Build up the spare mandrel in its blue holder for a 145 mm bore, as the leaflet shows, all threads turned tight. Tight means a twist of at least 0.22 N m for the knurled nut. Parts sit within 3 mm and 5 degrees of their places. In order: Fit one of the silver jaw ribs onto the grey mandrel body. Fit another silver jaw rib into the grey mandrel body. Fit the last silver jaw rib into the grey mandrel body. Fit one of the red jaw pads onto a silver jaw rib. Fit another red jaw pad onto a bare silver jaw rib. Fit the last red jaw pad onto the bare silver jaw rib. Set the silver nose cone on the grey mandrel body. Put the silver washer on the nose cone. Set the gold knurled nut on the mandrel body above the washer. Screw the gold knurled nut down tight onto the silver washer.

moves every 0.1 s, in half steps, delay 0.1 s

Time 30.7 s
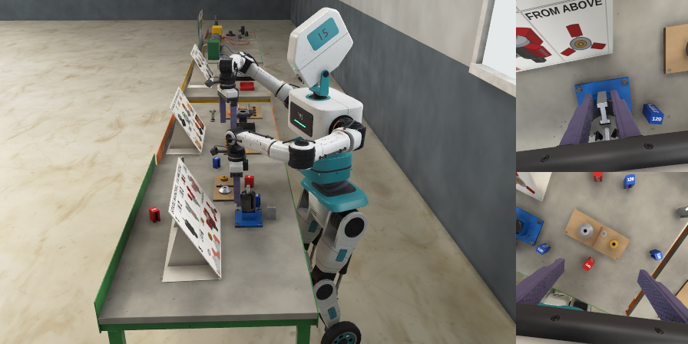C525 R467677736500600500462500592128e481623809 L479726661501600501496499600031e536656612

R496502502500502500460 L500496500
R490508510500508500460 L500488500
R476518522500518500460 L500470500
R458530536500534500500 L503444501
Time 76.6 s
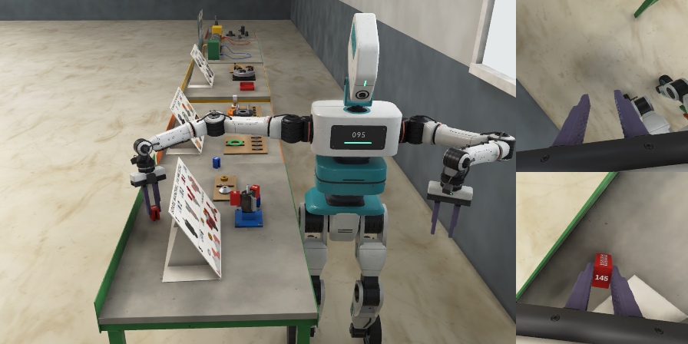C525 R397738660510599486581500559027e457661701 L651714582500600500407500536043e709655630

R522438545
R539446568e527490588
R557450576
R569454569499502498500
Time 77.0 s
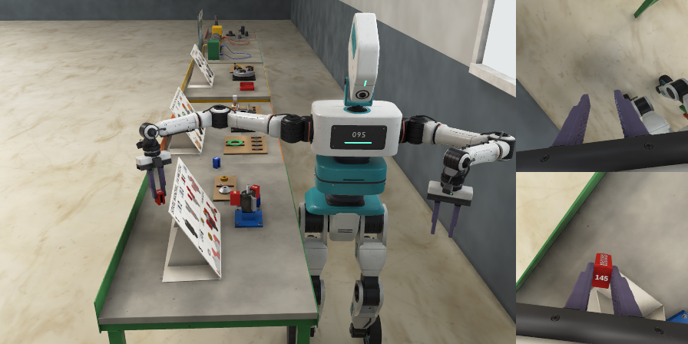C525 R401726668509599486581501559027e461658715 L651714582500600500407500536043e709655630

R580456557501516497500
R589456543501532497500
R593458529499548498500e568486579
R595462520499556498500e569492569
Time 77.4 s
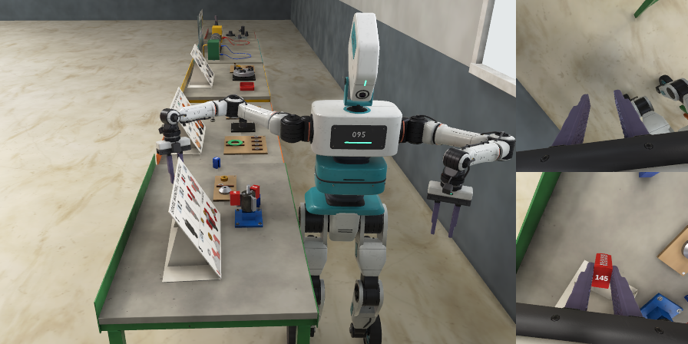C525 R421715682506599485590501544027e474654736 L651714582500600500407500536043e709655630

R584468512498550496500
R569474506498538496500e542524536
R551482502500526496500e517566518
R533490498498516496500e500578500
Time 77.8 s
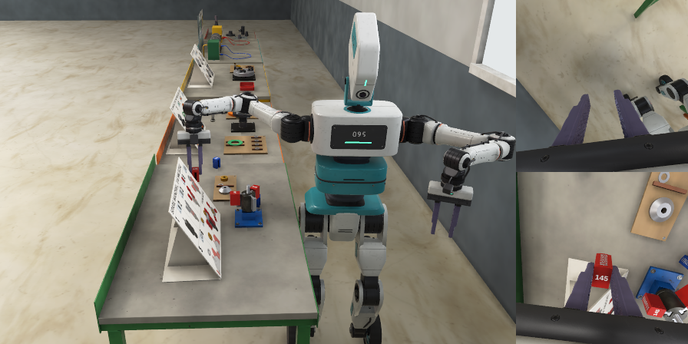C525 R436709685501599483599502514027e487654749 L652714582500600500407500536043e709655630

R517494498498508496500e494552494
hold
R502500499
hold
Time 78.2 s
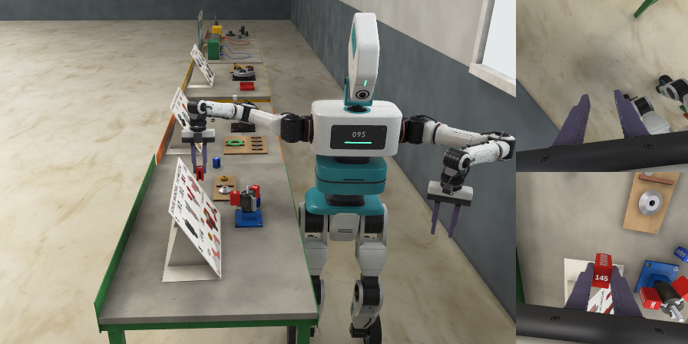C525 R441708685501598483600500506027e488665750 L651714582500600500407500536043e709655630

hold
B495500497
B486500491
B474500482
B463501474
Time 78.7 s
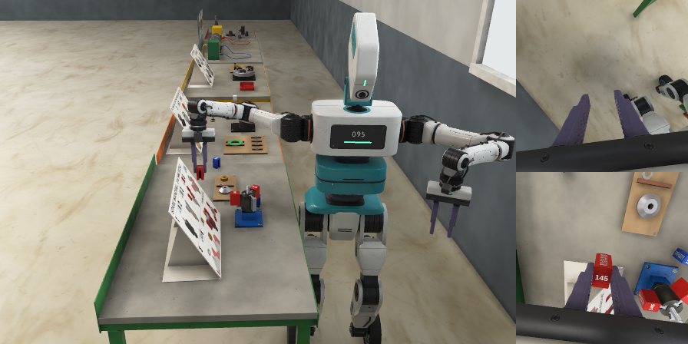C525 R441708689501599483600500505027e488665753 L650714584500600500407499537043e708655631

R500498504 L499498503 B453502468
R500498504 B445502463
B440502459
L498498501 B437502457
